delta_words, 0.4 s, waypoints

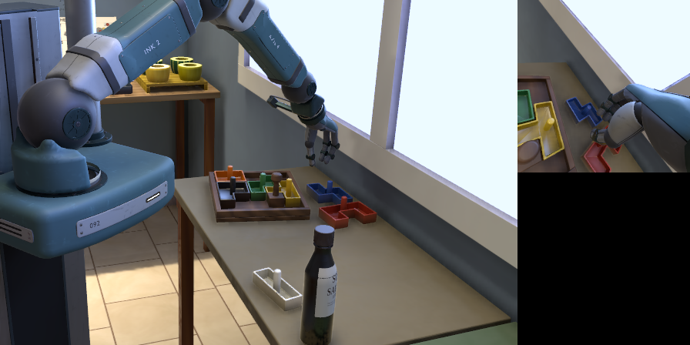R 166 513 1471, -4 100 7, 74 -2 67, 26, tips 15 26 124, 23 68 125, 6 67 125. Base. Camera 647, 1 35 94, 100 -4 0

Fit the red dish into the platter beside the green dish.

R right 61 down 30 near 35 tipnear 4 tipright 2 open 1t500500500i500500500m500500500 B500500500
